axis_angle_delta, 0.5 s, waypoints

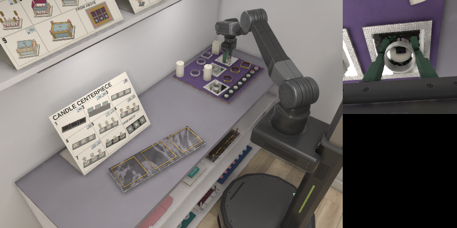R 642 -445 35, 0 0 -100, 0 -100 0, 55. Base. Camera -157 1075 1107, 47 -56 -68, -77 -64 -1

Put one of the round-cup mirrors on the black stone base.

position: -0.3 1.5 9.9; rotation: -0.50 -0.65 0.58 0.2; gripper: 4.5
base: 0.0 0.0 0.0
